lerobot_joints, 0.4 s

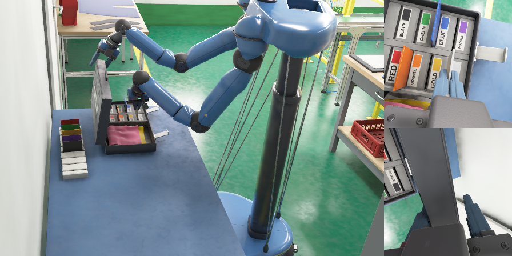R joints -10 51 76 6 -95 -98, 763 -71 251, 49 19 -85, 80 30 53, 52. L joints -16 21 100 24 -101 -44, 558 -10 97, 18 -47 -87, -93 -37 1, 6. Torso joints 621. Base. Camera 139 1868 1102, 7 -86 -50, -99 -12 8
{"right_j1.pos": -10.2, "right_j2.pos": 50.5, "right_j3.pos": 75.7, "right_j4.pos": 5.6, "right_j5.pos": -94.7, "right_j6.pos": -98.2, "right_grip.pos": 55, "left_j1.pos": -15.5, "left_j2.pos": 20.8, "left_j3.pos": 100.1, "left_j4.pos": 24.2, "left_j5.pos": -101.0, "left_j6.pos": -44.0, "left_grip.pos": 7, "t1.pos": 620.9, "forward.pos": 0.0, "left.pos": 0.0, "turn_left.pos": 0.0}

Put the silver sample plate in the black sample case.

{"right_j1.pos": -10.2, "right_j2.pos": 50.5, "right_j3.pos": 75.7, "right_j4.pos": 5.5, "right_j5.pos": -94.7, "right_j6.pos": -98.2, "right_grip.pos": 55, "left_j1.pos": -15.5, "left_j2.pos": 20.2, "left_j3.pos": 100.6, "left_j4.pos": 24.1, "left_j5.pos": -100.6, "left_j6.pos": -44.0, "left_grip.pos": 4, "t1.pos": 620.9, "forward.pos": -0.1, "left.pos": -0.1, "turn_left.pos": 0.0}
